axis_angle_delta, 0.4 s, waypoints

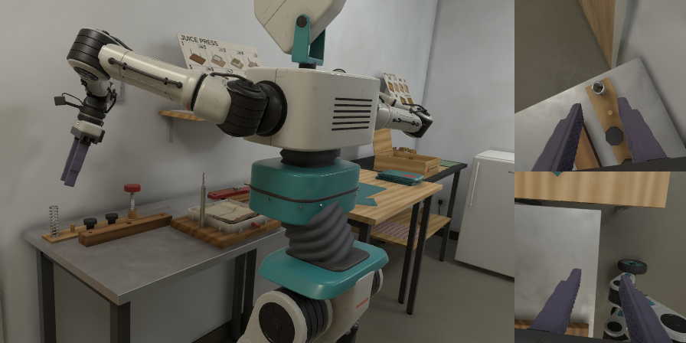R 235 -419 237, 0 0 -100, -100 3 0, 50. L 567 363 165, 7 33 -94, 97 -24 -1, 46. Base. Camera -505 806 450, 65 -73 -21, -74 -67 7

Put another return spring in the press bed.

right position: 0.0 0.0 0.0
left position: 0.6 3.5 -8.5; rotation: 0.21 -0.75 0.63 0.7
